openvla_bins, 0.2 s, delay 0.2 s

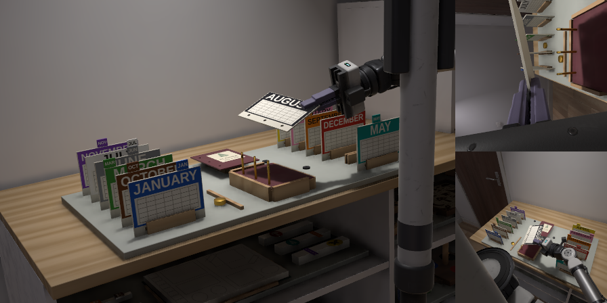R 170 -94 1202, -90 40 -15, 26 80 55, 3. Base. Camera 418, -8 -96 -26

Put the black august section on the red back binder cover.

123 146 127 118 138 133 0 128 128 128
